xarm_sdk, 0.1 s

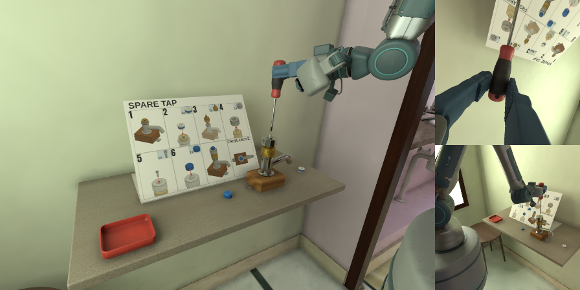R 571 -125 357, 94 31 -16, -31 95 5, 31. Base. Camera 98 324 381, 82 -46 -36, -48 -88 2
arm.set_servo_cartesian([571.0, -124.6, 356.6, 164.1, 80.5, -177.9])
arm.set_gripper_position(293)
base.move(0.0, 0.0, 0.0)

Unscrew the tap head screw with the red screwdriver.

arm.set_servo_cartesian([576.1, -121.4, 356.9, 164.2, 80.5, -195.1])
arm.set_gripper_position(0)
base.move(-0.1, 0.1, 0.0)
